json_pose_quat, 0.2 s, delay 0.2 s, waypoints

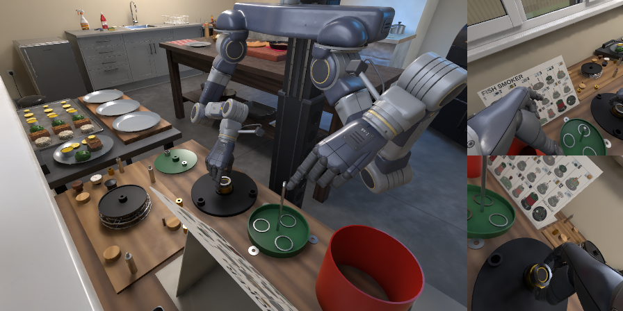R 341 37 51, 0 0 -100, 94 34 0, 33, tips 15 14 125, 15 80 126, 6 44 73, -10 40 63, -22 40 56. L 371 352 282, -5 -37 -93, -99 13 0, 72, tips 15 12 123, 15 -106 124, 6 -44 75, -10 -40 66, -21 -39 60. Base. Camera 741 526 582, -56 -61 -56, -74 67 0
{"right": {"position": [0.341, 0.037, 0.051], "rotation": [0.001, -0.575, -0.818, -0.002], "gripper": 0.033, "thumb": [0.015, 0.014, 0.125], "index": [0.015, 0.080, 0.126], "middle": [0.006, 0.044, 0.073], "ring": [-0.010, 0.040, 0.063], "little": [-0.022, 0.040, 0.056]}, "left": {"position": [0.371, 0.352, 0.282], "rotation": [0.144, 0.649, -0.736, 0.126], "gripper": 0.072, "thumb": [0.015, 0.012, 0.123], "index": [0.015, -0.106, 0.124], "middle": [0.006, -0.044, 0.075], "ring": [-0.010, -0.040, 0.066], "little": [-0.021, -0.039, 0.060]}, "base": [0.000, 0.000, 0.000]}

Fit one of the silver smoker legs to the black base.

{"right": {"position": [0.349, 0.022, 0.083], "rotation": [-0.001, -0.573, -0.820, 0.005], "gripper": 0.037, "thumb": [0.015, 0.013, 0.125], "index": [0.015, 0.083, 0.126], "middle": [0.006, 0.044, 0.074], "ring": [-0.010, 0.040, 0.066], "little": [-0.022, 0.040, 0.059]}, "left": {"position": [0.372, 0.352, 0.283], "gripper": 0.071, "middle": [0.006, -0.043, 0.075], "little": [-0.022, -0.039, 0.060]}, "base": [-0.001, -0.001, 0.001]}
